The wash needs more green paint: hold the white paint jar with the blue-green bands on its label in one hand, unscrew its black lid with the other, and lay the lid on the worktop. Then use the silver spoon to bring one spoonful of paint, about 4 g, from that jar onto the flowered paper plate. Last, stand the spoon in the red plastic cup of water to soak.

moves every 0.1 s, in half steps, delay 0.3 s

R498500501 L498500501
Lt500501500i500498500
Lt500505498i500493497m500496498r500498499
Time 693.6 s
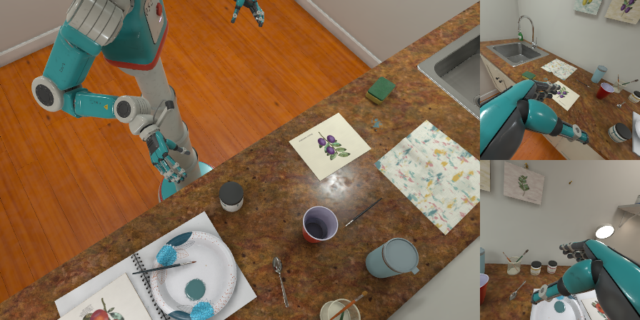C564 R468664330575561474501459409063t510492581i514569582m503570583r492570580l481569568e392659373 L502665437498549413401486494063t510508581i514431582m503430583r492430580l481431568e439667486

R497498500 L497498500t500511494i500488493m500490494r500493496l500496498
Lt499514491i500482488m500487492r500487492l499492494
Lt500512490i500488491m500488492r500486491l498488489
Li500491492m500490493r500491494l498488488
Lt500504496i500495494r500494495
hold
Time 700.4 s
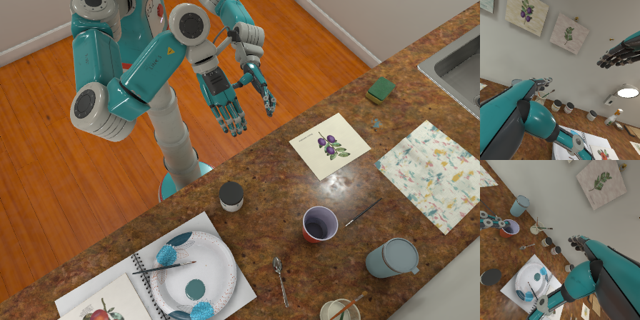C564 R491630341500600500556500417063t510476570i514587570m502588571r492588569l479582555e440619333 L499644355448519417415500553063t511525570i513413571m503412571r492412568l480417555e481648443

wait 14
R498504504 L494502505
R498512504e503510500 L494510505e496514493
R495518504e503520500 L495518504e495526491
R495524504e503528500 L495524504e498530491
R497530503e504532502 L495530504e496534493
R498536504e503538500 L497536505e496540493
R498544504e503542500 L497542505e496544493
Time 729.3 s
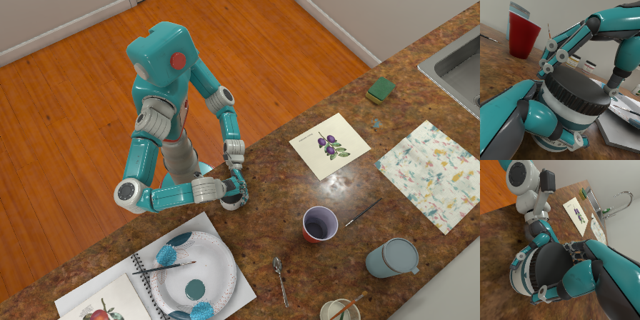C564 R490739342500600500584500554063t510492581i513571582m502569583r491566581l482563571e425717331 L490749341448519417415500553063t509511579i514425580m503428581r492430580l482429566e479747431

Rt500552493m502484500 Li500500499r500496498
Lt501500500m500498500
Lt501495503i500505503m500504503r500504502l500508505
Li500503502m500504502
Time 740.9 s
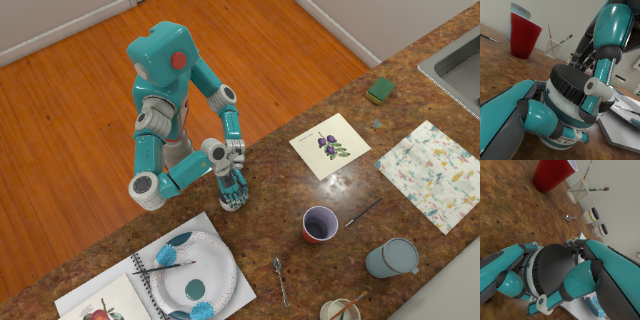C564 R492739342500600500549500413063t510483577i514579577m503579577r492579575l481577561e437708331 L491749341448519417415501553063t511508581i515430582m503433584r492432581l481431567e480746432

Rt500506502i500493504m500495503
Rm500495503r499496503l500496503
Rt500504502i500495503m500495503r499495503l500495503
Rt500501501i500498501m500495503r500495503l500496503
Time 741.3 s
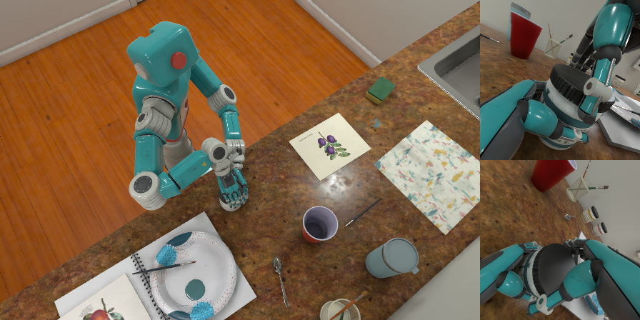C564 R492739342500600500548500412063t510484577i514576578m503577579r492577576l481575563e437708331 L491749341448519417415500553063t510508581i515430582m503433584r493432581l481431567e480746432

Rm500495502r500494502l500496503
Rt500498499i500498500m500494500r500494501
Rt500503500i500492503m500496500r500492500l501494503
Rt500509502i500489504m500495501r500498501
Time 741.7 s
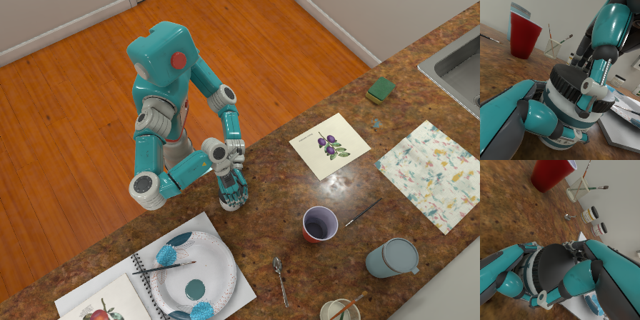C564 R492739342500600500548500413063t510489580i514574580m503572582r492572580l481570567e437708331 L491749341448519417415500553063t510508581i515430582m503433584r493432581l481431567e480746432

R498500504t500510502r500497501
Rt500510502i499490503m500495501r501496501
Rt500510502r501497501
Rt500511502i499489503m500494500
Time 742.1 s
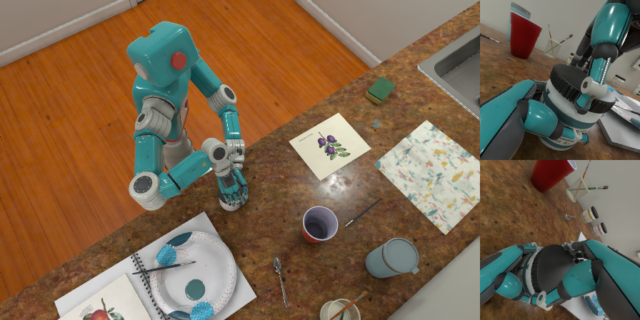C564 R492739342500600500548500412063t510491580i515570582m503570583r491569580l482564570e437708331 L491749341448519417415500553063t510508581i515431582m503433584r493432581l481431567e480746432

Rt500512502i499488503m500493500r501496501
Rt500514502i499487503r501496501
hold
Rt500517502i499486503m501491501
hold
R497502503500490500500
R497502503500478500500
R495502504500460500500
R495502504500442500500
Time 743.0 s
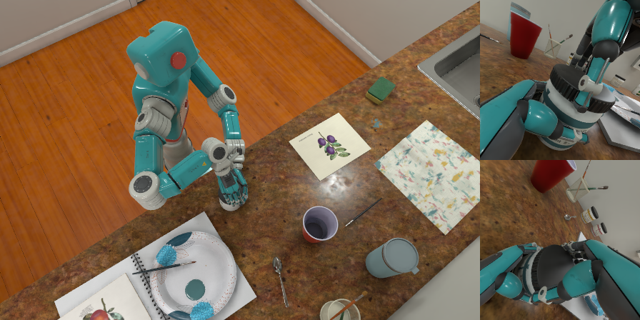C564 R492739342500600500548500412063t510492581i514569582m503569583r491569581l482564570e437708331 L491749341448519417415500553063t510508581i515431582m503433584r493432581l481431567e480746432

R497502503499432498500t497517502
R497502503499430498500
R497502503498428501500t495518501
R497502503498428501500
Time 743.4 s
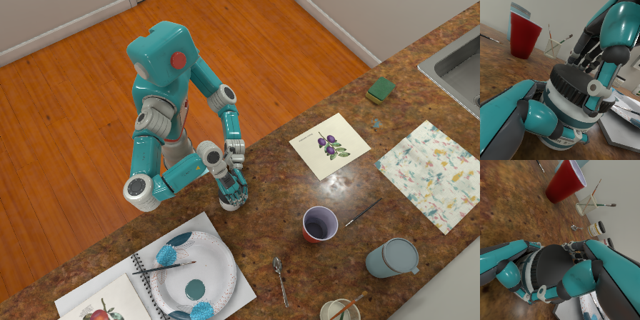C564 R492739342500600501570501429063t512492581i514569582m502569583r491568581l482564570e432712330 L491749341448519417415500553063t510508581i515431582m503433584r493432581l481431567e480746432

R497502500499428498500
R497502500500428497500t494518501i500488502m501493500r501498500
R500502500500430500500t492518501
R500502500500430500500
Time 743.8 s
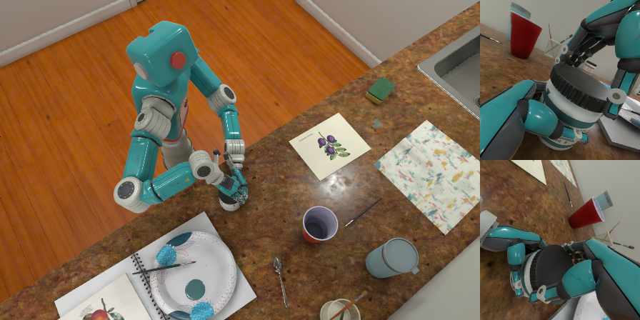C564 R491738343499600500596501472063t512492581i514569582m502568583r491568581l482564570e425716331 L491749341448519417415500553063t510508581i515431582m503433584r493432581l481431567e480746431

R500502500499428498500t490518501r501498500
R500502500500428497500
R500502500500428497500t488518501i499490503r501497500
R502502499499428498500
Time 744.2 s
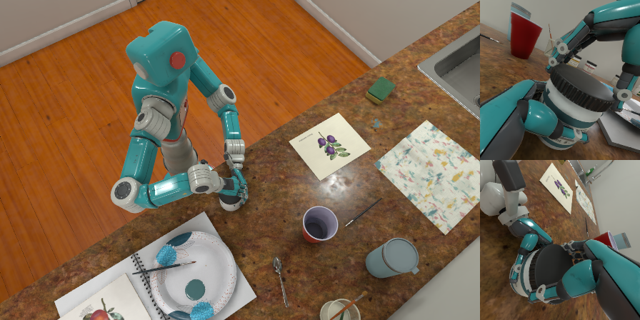C564 R491738342499600500597501522063t514491581i515567582m503568583r491567581l482564570e423717331 L491749341448519417415500553063t510508581i514430582m503433584r493432581l481431567e480745431

R502502499500428500500
R502502499500428500500t487519501i499488503
R502502499500428497500e545472503 Lt499455496m500519499r500513502e500500497
R503504500500428497500t486519500i498487503m500493501
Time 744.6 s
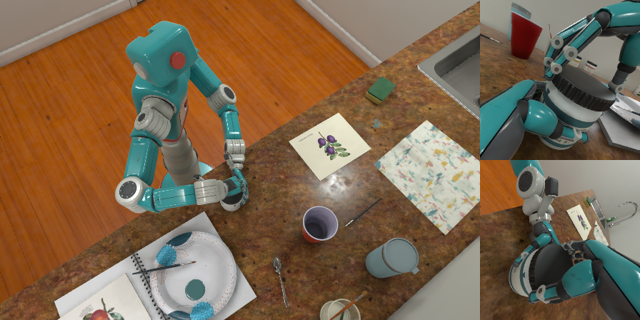C564 R490738342500600500574501568063t513491581i516569582m503568583r492567580l482564570e428714330 L491749341448519417415500553063t510507581i514430582m503433584r493431581l481431567e480745432

R503504500499430498500
R503504500500430500500
R503504500500428500500
R503504500499428498500
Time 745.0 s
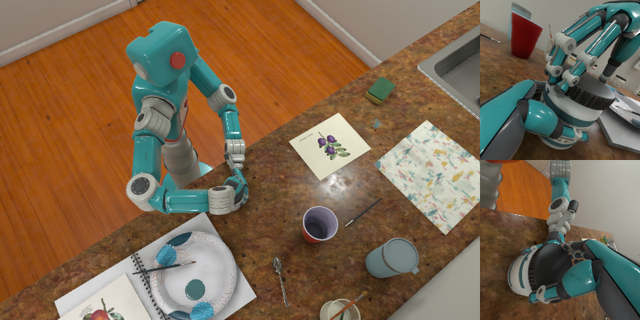C564 R490738342500600500530500595063t513491581i517569582m504568583r492567580l482564570e436709331 L491749341448519417415500553063t511507581i514430582m503433584r492431581l481431567e480745432

R503504503499428498500t486517499i497485503m500491500r501495501
R503504503500430500500
R503502503500442500500t489516500e541490517
R503498503500454500500
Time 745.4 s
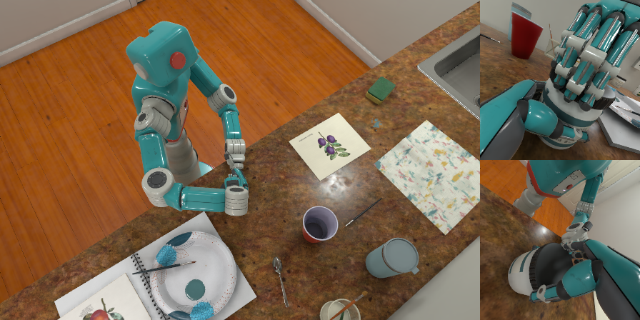C564 R490738341500600500480500598063t512493581i517571582m504570583r492568580l482564570e447706333 L491749341448519417415500553063t511507581i514429582m504433584r492431581l481431567e480745432

R501496504499472498500t492515500m498489501
R500494506 Lt497455496i499525503
Rt494514501
R498496504500498500500
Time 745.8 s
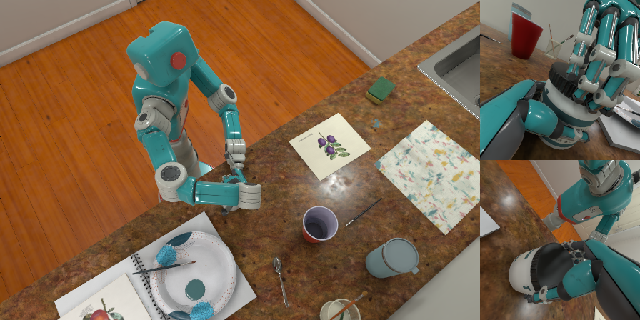C564 R491738341500600500441500581063t509493581i517570582m505571583r493569580l482564570e454704336 L491749342448519417415500553063t512507581i514430582m504433584r492432581l481431567e480746432

Rt496514501
Lt496454495
hold
R500496506
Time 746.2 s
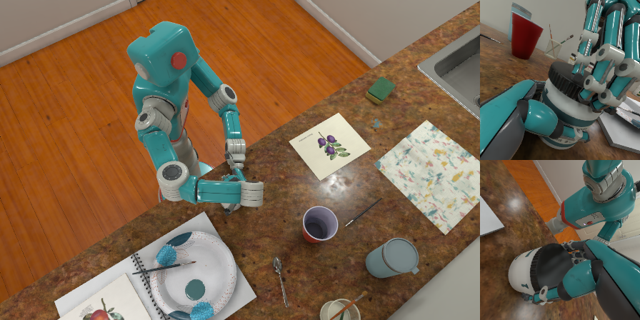C564 R491737341500600500437500578063t509493581i516569582m504570583r493569580l482564570e454704336 L491749342448519417415500553063t512507581i514430582m504433584r492432581l481431567e480746432

R498492504500502500500t496515501i497486503
R497484503500508500500
R498478501499518498500
R500476497499532498500
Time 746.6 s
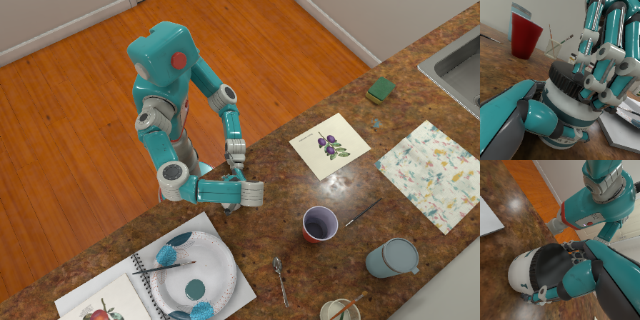C564 R491737341500600500437500578063t510493581i516569582m504570583r492568580l482564570e454704336 L491749341448519417415500553063t511507581i514430582m504433584r492432581l481431567e480746432

R499478490500544500500t499515501
R501486480500556500500e489496496
R503494476500562500500t501514502i497487503e486496496
R506500473499564498500
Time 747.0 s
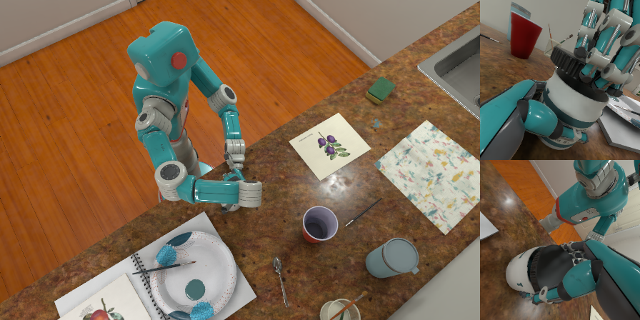C564 R491733340500600500448500585063t508493581i515569582m503570583r492569580l482564570e453703336 L491749341448519417415500553063t510507581i514431582m504433584r492431581l481431567e480746432

R508502472499566498500
R506502471500568500500m500492500
R506502471502568499500
R506504471500566500500
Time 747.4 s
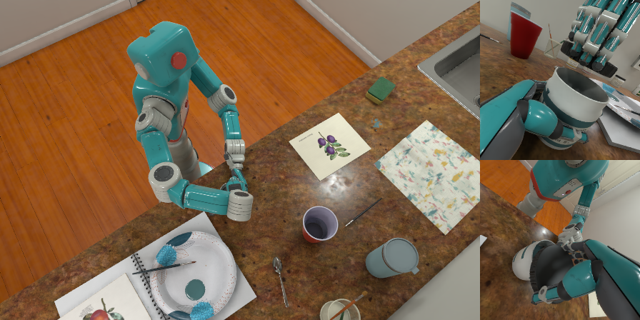C564 R492732335500600500489500599063t510492581i515569582m503569583r492568580l482564570e449703335 L491749341448519417415500553063t510507581i514431582m504433584r492431581l481431567e480746432

R506504471500566500500
R506502471499568498500
R506502471499568498500
R506502471500566500500
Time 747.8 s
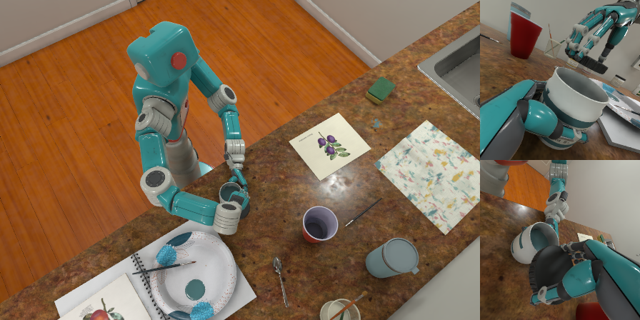C564 R494733328500600500538500592063t510491581i514568583m503568583r491567580l482564570e444705333 L491749341448519417415500553063t510507581i514431582m504433584r492431581l481431567e480746432

R508504472500566500500
R507510475500560500500
R504520480500552500500
R502538487500534500500
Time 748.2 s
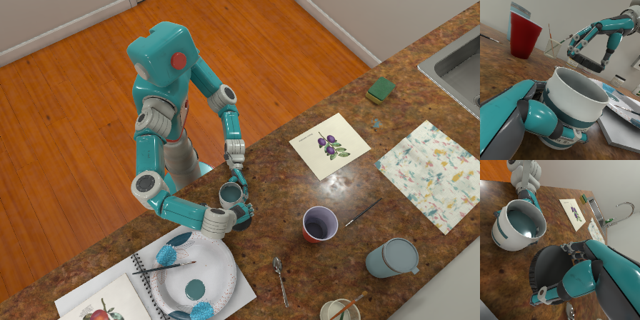C564 R496733321500600500578500563063t510491581i514568583m503568583r491567580l482564570e438708331 L491749341448519417415500553063t510507581i514431582m504433584r492431581l481431567e480746432

R499554493499518498500
R497564500
R497564503500502500500
R497550503
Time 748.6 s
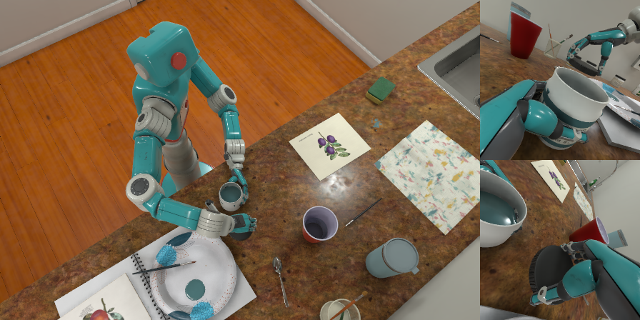C564 R498738316500600500595500531063t510491581i514568583m503568583r491567580l482564570e434711331 L491749341448519417415500553063t510507581i514431582m504433584r492431581l481431567e480746432

R497532503
R498514504
R497504505
hold
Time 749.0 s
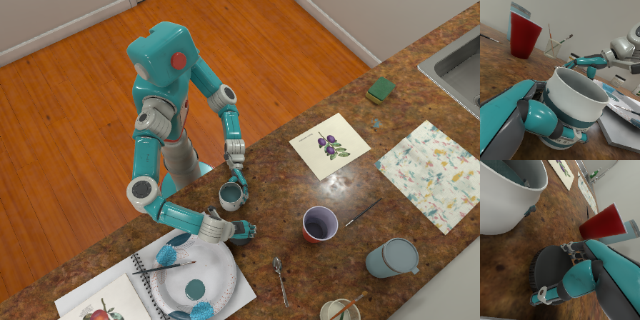C564 R498751315500600500596500527063t510491581i514568583m503568583r491567580l482564570e433714330 L491749341448519417415500553063t510507581i514431582m504433584r492431581l481431567e480746432

R497498503 Lt499455496i500524503m499519499
hold
hold
R498502504
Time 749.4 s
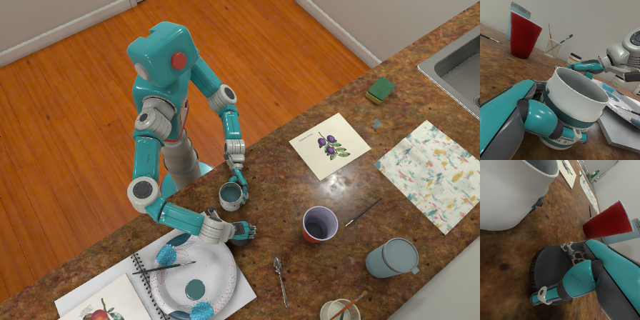C564 R498754315500600500596500527063t510491581i514568583m503568583r491567580l482564570e433714330 L491749341448519417415500553063t510507581i514431582m504433584r492431581l481431567e480746432

R498506504
R497508503
R497510503
R498510504
R497496503 L497498503
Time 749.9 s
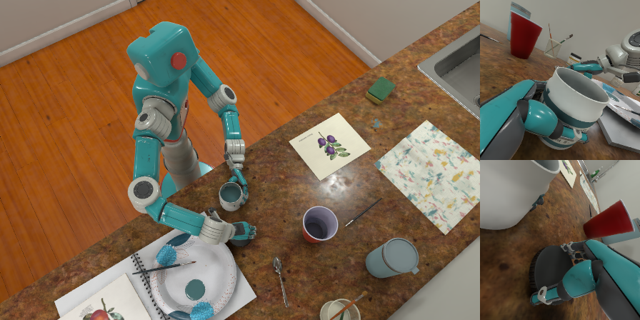C564 R498754315500600500596500527063t510491581i514568583m503568583r491567580l482564570e433714330 L491749341448519417415500553063t510507581i515430582m503433584r493431581l481431567e480746432

R497496503t499516502i499489502m500494501r501496501
hold
hold
hold
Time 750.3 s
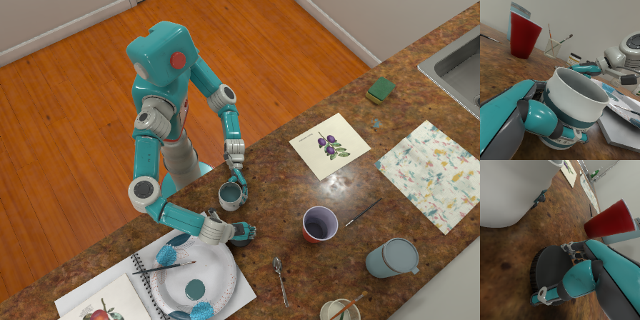C564 R498755315500600500596500527063t510491581i514568583m503568583r491567580l482564570e434714330 L491749341448519417415500553063t510507581i515431582m503433584r492432581l481431567e480746432

hold
Rt499509502i499493502m500496500r501498500
Rt500501500i500499500m500499500r500499500
Rt500498499i500502499m500502499r500502500l500501500
Rt500497499i500505498m500504498r500504499l500502499
Rt500494497i500509495m500509495r501507497l500507496
Rt498491495i500513492r501509496l500514490
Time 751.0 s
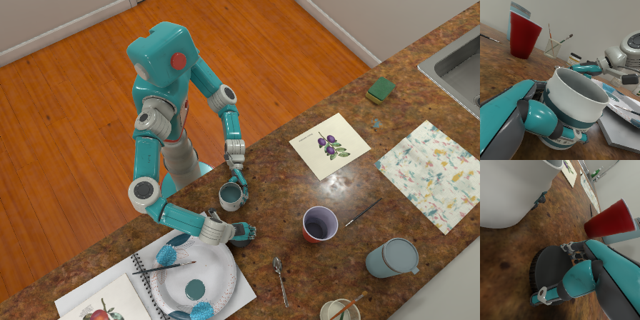C564 R498755315500600500596500527063t510490580i514569582m502568583r491567581l482564570e434714330 L491749341448519417415500553063t510507581i515431582m503433584r492432581l481431567e480746432

Rt498495497i500509494m500506497r501508496l499513491
Rt499499499i500504497 Lt500455496r501513501
Ri500501498m500501499l500502498
Rt500502500r500501499
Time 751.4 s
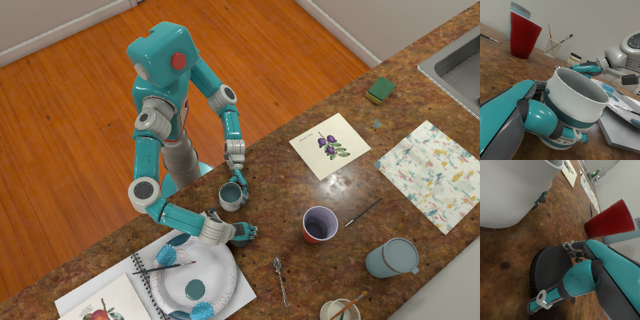C564 R498755315500600500596500527063t510484577i514575580m502576579r491574578l482569567e433714330 L491749341448519417415500553063t510507581i515431582m503433584r492432581l481431567e480746432

Rt501501500i500502498l500499501
Ri500502498
Ri500502498
Ri500502498
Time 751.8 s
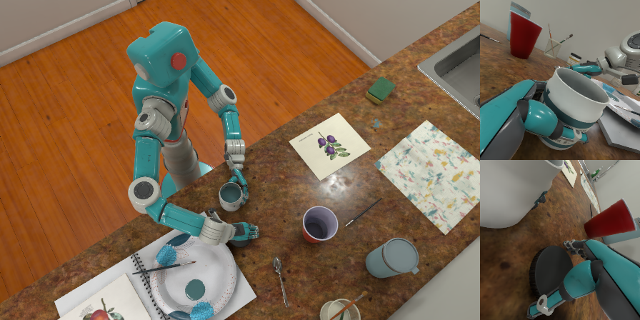C564 R498755315500600500596500527063t509483577i514578578m502578578r492579576l481577561e433714330 L491749341448519417415500553063t510508581i515431582m503433584r493432581l481431567e480746432

Ri500502498
Ri500502498
Ri500503498
hold
hold
hold
Ri500502498 Lt501454496i499523503
Ri500502498
Ri500502498
Ri500502498
Ri500502498
Ri500502498
Ri500503498
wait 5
R497490505
R497474505
R497458503
R497452503
R497458505
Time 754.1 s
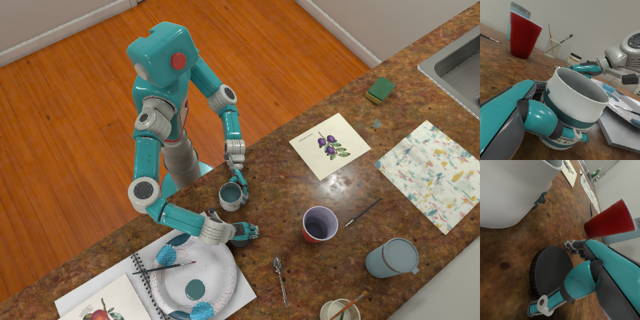C564 R498755315500600500596500527063t510484577i514578578m502578578r492579575l481577562e433714330 L491749341448519417415500553063t510507581i515430582m503433584r493432581l481431567e480746432

R497476505
hold
hold
Ri500500499
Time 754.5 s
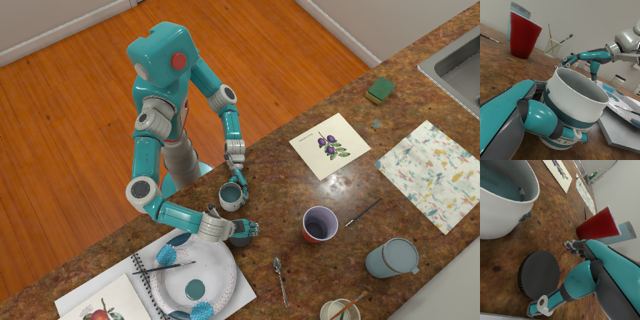C564 R498746315500600500596500527063t510484577i514578578m502578578r492579575l481577562e433713330 L491749341448519417415500553063t510507581i515431582m503433584r493432581l481431567e480746432

Rt507505502i501503497m500501500
Rt527521503i502507495m500507499r500502499
Rt541542495i503513491m501513497r499506497l498501499
Rt535559481i503515487m501518492r498512493l495504496
Rt509564471i502511490m501516491r497512492l494502497
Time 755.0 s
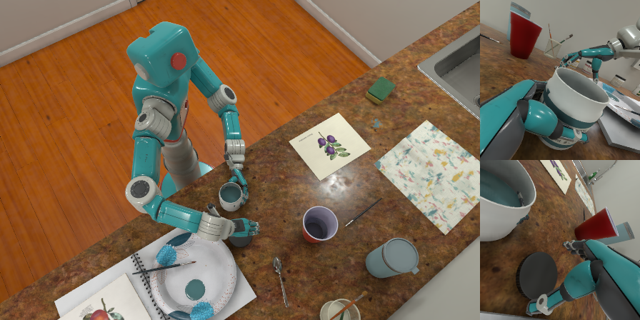C564 R498745315500600500596500527063t513486578i514577579m502579578r492579575l481577562e433713330 L491749341448519417415500553063t510507581i515430582m503433584r493432581l481431567e480746432

Rt488549475r498509494l494503496
Rt485526486m500502498l497501499
Rt489508497i499500500m500496503r499502498
Rt495495505i495483512m499474514r500490508l500496503
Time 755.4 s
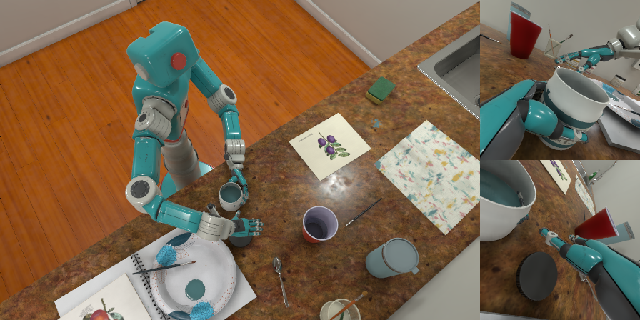C564 R498745315500600500596500527035t554550557i517591569m503599569r489591568l476579559e433713330 L491749341448519417415500553063t510507581i515430582m503433584r493432581l481431567e480746432

Rt493484509i494460517m500444506r502458512l502480511
Rt486475507i496447512m501436483r504436493l508455504
Rt478470499i499457503m501454470r504445471l510451483
Rt481477495i500477498m501482475r502472466l507466473
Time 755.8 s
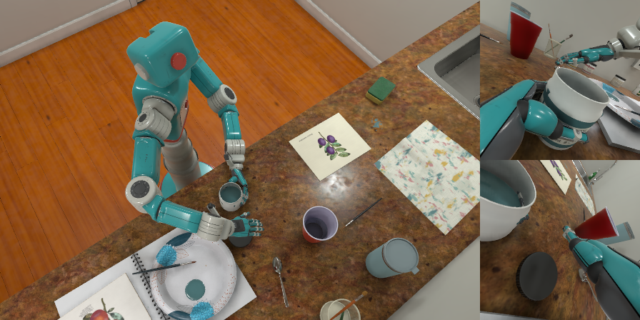C564 R498745315500600500596500527011t539563553i514583575m503586578r489589570l475578560e433713330 L491749341448519417415500553063t510507581i515430582m503433584r493432581l481431567e480746432

Rt488487496i500493499l504488478
Rt495494498i500498499m500499496l502499490
Rt498497499m500500497r500500498
R501498502499504498500t499499499i500498499 L497494505
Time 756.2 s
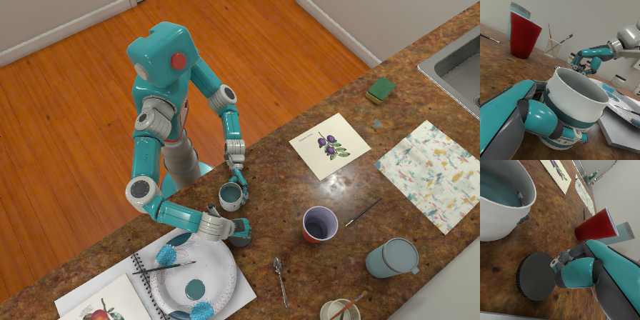C564 R498745315500600500596500527000t518533555i511535583m504529553r493527547l484526546e433713330 L491749341448519417415500553063t510507581i515430582m503433584r493432581l481431567e480746432

R504498499499506498500t499499500i500499500 L497490508
R508498493499512496500 L498482510e508492503
R514500488499520493500 L498472513e512490505
R520502483496526490500 L500466518500498500500e512494511
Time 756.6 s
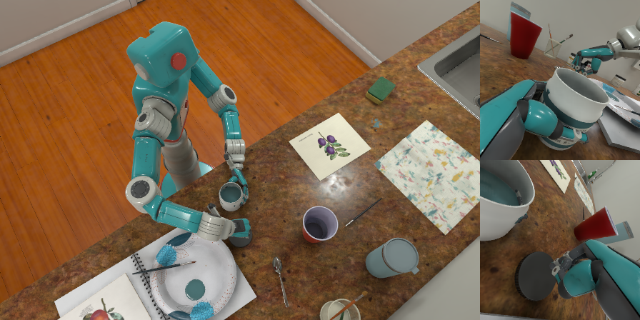C564 R499745315501600500597499526000t514529553i511531582m504529550r493527544l485526540e433713330 L491749341448519417415500553063t510507581i514431582m503433584r492432581l481431567e480746432

R524502479497530487500 L505462527499496498500e514498517
R526500478497534487500 L510462539499492498500e516502528
R527502476497534487500 L515466551500486500500e517504538
R528502478497534487500 L518472564498480501500e516508549
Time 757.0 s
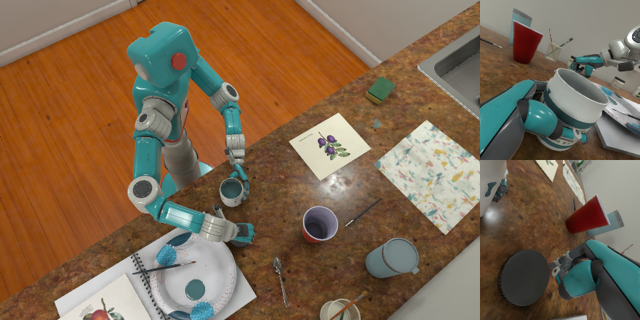C564 R503746311506600498599494511000t514529553i511531582m504529550r493527544l485526540e434713330 L492744344449519416415500552063t509507581i514431582m502433584r492432581l481431567e482745434

R526502478497534487500 L522480574498478501500e514510556
R526502478497534487500 L526484578500476500500e507516557
R527502476498534489500 L527484580500474500500t502455496i498523503m501519499r500513502e499518557
R527502476496534490500 L527484583500474500500
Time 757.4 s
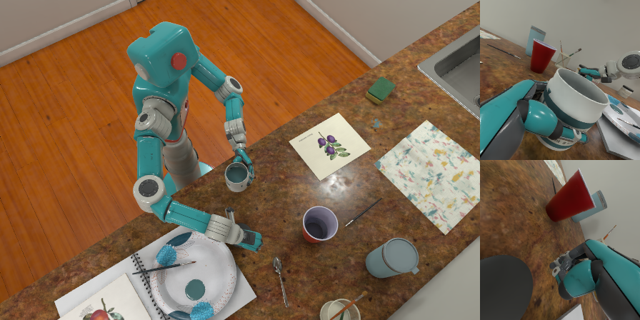C564 R509747305514599493598485486000t514529553i511531582m504529550r493527544l485526540e437712331 L496737355459519411409500542063t509507581i514431582m502433584r492432581l481431567e485747443

R526502478495534488500 L527484583500474500500
R527502479497534487500 L528486581500474500500
R527502479497534487500e542508511 L527486580500474500500
R524502482497530487500 L527486580500474500500
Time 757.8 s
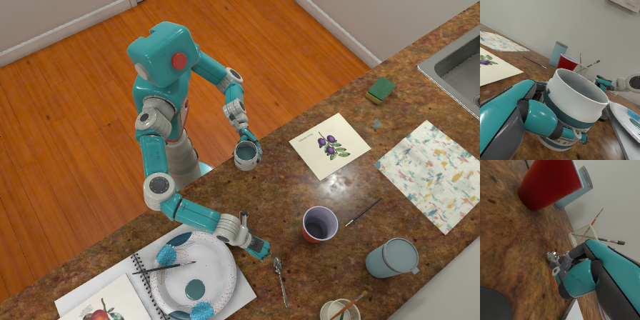C564 R516748299520597487590477463000t514529553i511531582m504529550r493527544l485526540e443711332 L503734372476519405403500524063t509508581i512430582m502433584r491432581l481431567e485751455

R519502486498526489500 L528486581500474500500
R513498491499518493500 L527486580500474500500
R506498495499512496500 L526486576500476500500
R502498499 L522488565500480500500
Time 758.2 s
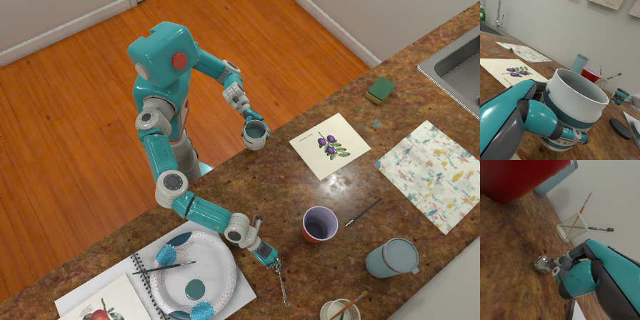C564 R522748293525595480576468444000t514529553i511531582m504529550r493527544l485526540e451712334 L510731388495519402400500505063t510508581i512431582m502433584r491432581l481431567e483753466

R497500503499502498500 L518490554500482500500
R497498505 L513494539500486500500
L508496525500492500500
L503496513
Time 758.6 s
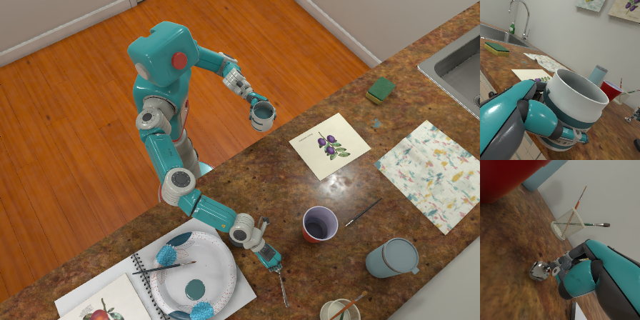C564 R524749292526594478571466438000t514529553i511531582m504529550r493527544l485526540e455712335 L516729403512519403401500488063t510508581i512430582m502433584r491432581l481431567e480753476

Lt501454496i501523503m501518499r502512501
hold
hold
hold
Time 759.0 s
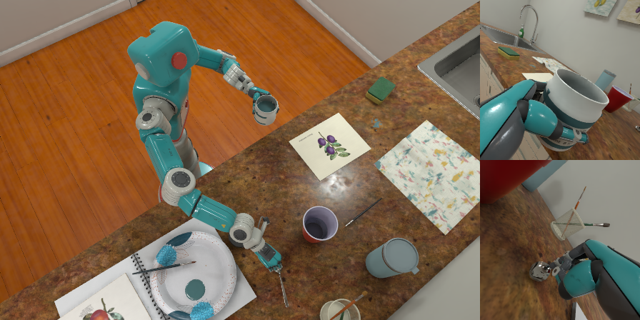C564 R524749292526594477571466438000t514529553i511531582m504529550r493527544l485526540e455712335 L518728408517519403401500483063t510508581i512431582m502433584r491432581l481431567e479752480

hold
R494496505 L498500501
hold
L498500501
hold
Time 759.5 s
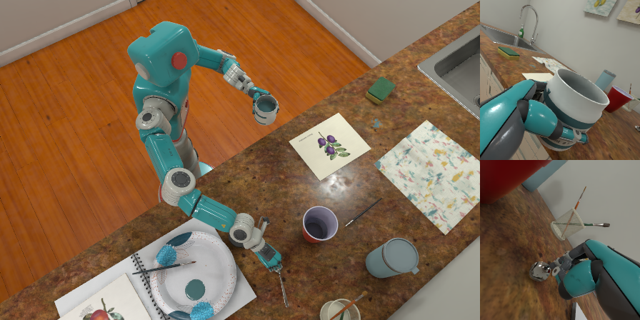C564 R524749292526594477571466438000t514529553i511531582m504529550r493527544l485526540e455712335 L518728408517519403401500483063t509508581i514431582m503433584r492432581l481431567e479752480

hold
hold
R497502505
R501506504
R501508504
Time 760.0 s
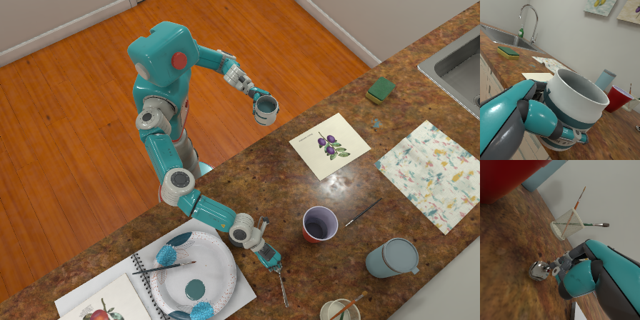C564 R524748292526594477571466439000t514529553i511531582m504529550r493527544l485526540e455712335 L518728407517519403401500483063t509508581i514431582m503433584r492432581l481431567e479753479

R500508506
R495508504
R495508504
R497510505
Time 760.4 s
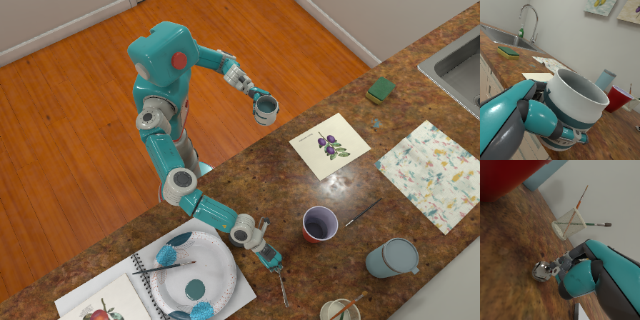C564 R525750292526594477571466439000t514529553i511531582m504529550r493527544l485526540e456713336 L518728407517519403401500483063t509508581i514431582m503433584r492432581l481431567e479753479

R497510505
R495508507
R495506507
R495506504
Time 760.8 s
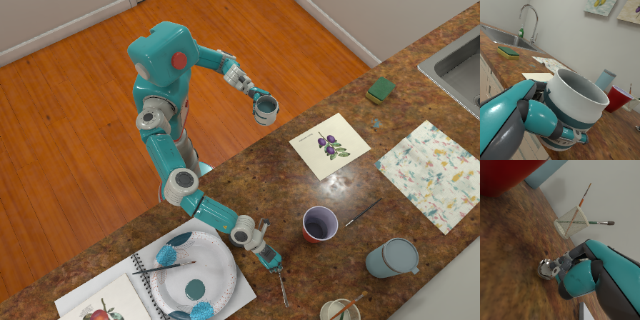C564 R525753291526594477571466439000t514529553i511531582m504529550r493527544l485526540e457714336 L518728407517519403401500483063t509508581i514431582m503433584r492432581l481431567e479753479

R495504504
R497504505
R495504507
R497498505
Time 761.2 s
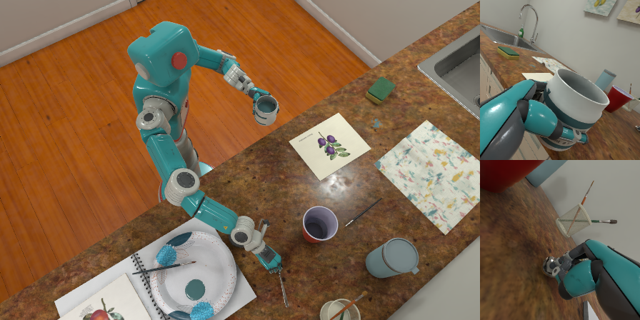C564 R525755291526594477571465438000t514529553i511531582m504529550r493527544l485526540e457715336 L518728407517519403401500483063t509508581i514431582m503433584r492432581l481431567e479753479

hold
hold
R494498505
hold
